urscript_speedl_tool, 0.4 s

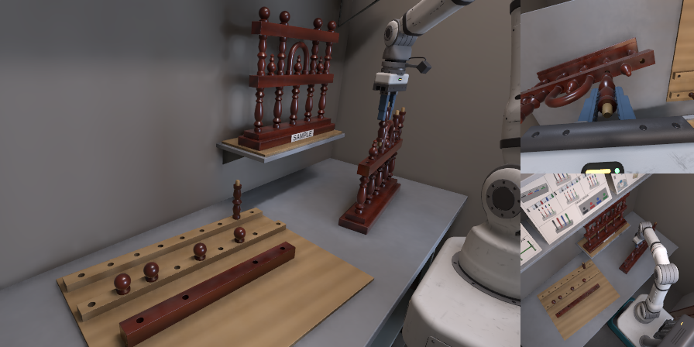R 378 163 964, -1 100 0, -74 -1 -67, 24. Base. Camera 494, 2 36 93, 100 -6 0

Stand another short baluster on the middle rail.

speedl(in_tool([0.000, -0.001, 0.009, 0.00, 0.00, 0.00]), a=5)
rq_move(255)
set_base([0.000, 0.000, 0.000])
